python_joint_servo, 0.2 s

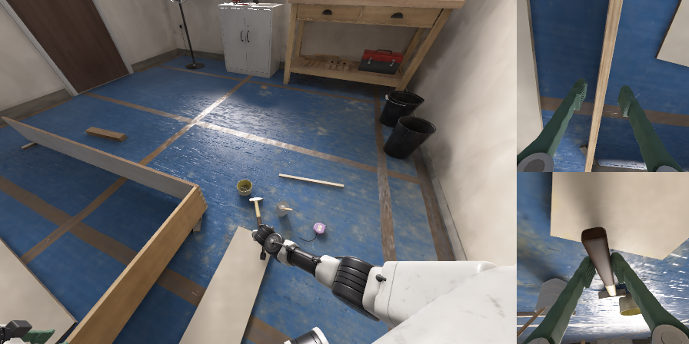R joints 62 2 -37 49 13 -42 41, 674 -187 69, 42 -11 -90, 25 97 0, 25. L joints 66 64 -35 95 -78 -26 59, 513 530 299, -1 0 -100, 71 70 -1, 50. Torso joints 16. Head -22 48. Camera 326 -29 989, 62 -25 -74, -37 -93 0
right.servo_j([1.090, 0.031, -0.645, 0.849, 0.234, -0.738, 0.721])
right.gripper.move(0.025)
left.servo_j([1.150, 1.112, -0.615, 1.655, -1.353, -0.451, 1.022])
left.gripper.move(0.050)
torso.move(0.016)
head.move(-0.383, 0.838)

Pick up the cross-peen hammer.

right.servo_j([1.059, 0.081, -0.672, 1.027, 0.286, -0.826, 0.693])
right.gripper.move(0.000)
left.servo_j([1.150, 1.111, -0.615, 1.655, -1.353, -0.452, 1.023])
